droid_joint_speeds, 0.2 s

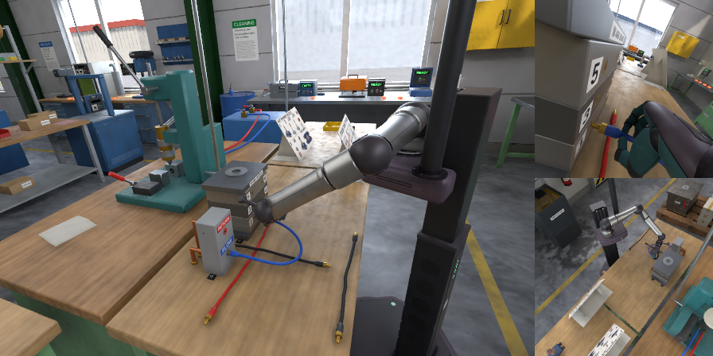R joints -96 92 -53 73 15 63 140, 405 351 54, 39 -13 -91, 29 -93 25, 0, tips 18 34 107, 19 54 108, 7 45 63, -10 43 55, -22 42 51. Torso joints 860. Base. Camera -278 968 664, 67 -61 -42, -69 -72 -6

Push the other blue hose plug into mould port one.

[-0.06, 0.02, -0.01, 0.07, 0.00, -0.10, 0.04, 1.00, -0.010, -0.039, 0.034, -0.010, 0.030, 0.034, 0.000, 0.000, -0.005, 0.000, 0.000, 0.000, -0.002, 0.000, -0.006, 0.000, 0.000, 0.000, 0.00]
